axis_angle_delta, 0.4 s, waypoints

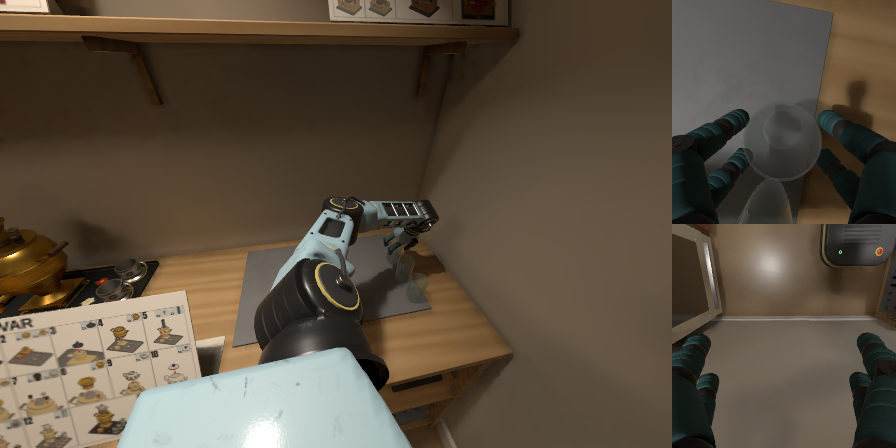R 330 -478 1208, 0 0 -100, 0 100 0, 112, tips 19 -66 131, 19 66 131, -19 66 131, -19 -66 131. L 430 671 886, -6 41 -91, 99 17 1, 53, tips 19 34 131, 19 -35 131, -19 -35 131, -19 35 131. Base. Head 78 36. Camera 70 86 1457, 17 79 -59, 98 -21 0

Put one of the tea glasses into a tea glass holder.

right position: 0.0 0.0 0.0
left position: 0.0 0.0 0.0; gripper: 2.9; thumb: 0.0 -1.3 -0.2; index: 0.0 1.8 -0.3; middle: 0.0 1.7 -0.3; ring: 0.0 -1.7 -0.3
base: 0.0 0.0 0.0
